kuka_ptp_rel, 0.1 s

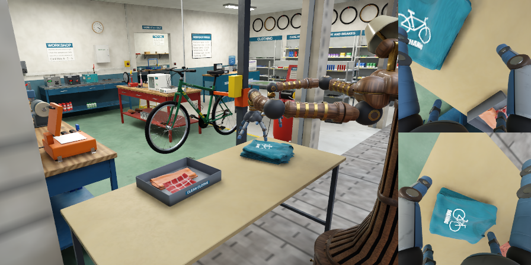R joints 37 97 -96 81 98 -85 -120, 796 -223 218, 0 0 -100, -96 30 0, 195, tips 0 -108 179, 146 0 157, 0 109 179, -146 0 158. L joints 37 93 -89 91 92 -90 46, 748 165 220, 1 0 -100, -99 15 -1, 195, tips 0 107 180, 146 0 157, 0 -109 179, -146 0 157. Torso joints 299. Base. Camera -74 1764 789, 60 -74 -29, -78 -62 -3

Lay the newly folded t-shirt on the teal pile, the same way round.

R: PTP_REL {A1 0.76, A2 0.42, A3 -0.16, A4 1.23, A5 0.35, A6 0.05, A7 2.46}
R: SET_thumb({thumb_x 0.0, thumb_y -1.2, thumb_z 0.0})
L: PTP_REL {A1 1.25, A2 -0.10, A3 0.22, A4 1.79, A5 0.04, A6 -0.15, A7 -2.71}
SET_torso({t1 2.6})
